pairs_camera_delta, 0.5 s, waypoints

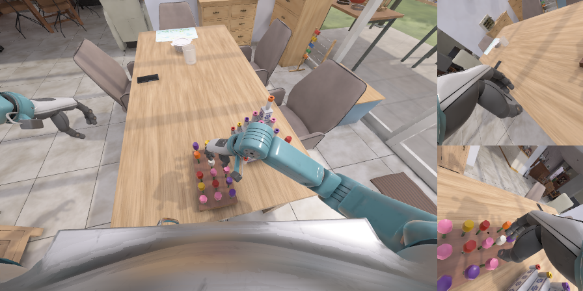R -4 56 535, 0 55 84, -82 -48 32, 38, tips 15 20 125, 21 73 125, 4 73 125. L -414 -55 455, 0 54 84, -7 84 -54, 41, tips 15 -19 124, 21 -75 126, 4 -75 125. Base. Head -2 57. Camera 672, 0 -54 -84

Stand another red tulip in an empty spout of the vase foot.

R: position x=-72 y=+44 z=+13 rotation rx=+0.2 ry=-6.4 rz=-9.7 grip=-1 thumb thumb_x=+0 thumb_y=+0 thumb_z=+0 index index_x=+0 index_y=+0 index_z=+0 middle middle_x=+0 middle_y=+0 middle_z=+0 | L: position x=+0 y=+0 z=+0 rotation rx=+0.0 ry=+0.1 rz=+0.0 grip=+1 thumb thumb_x=+0 thumb_y=+0 thumb_z=+0 index index_x=+0 index_y=-1 index_z=+0 middle middle_x=+0 middle_y=-1 middle_z=+0 | base forward=+0 left=+0 turn_left=+0.0
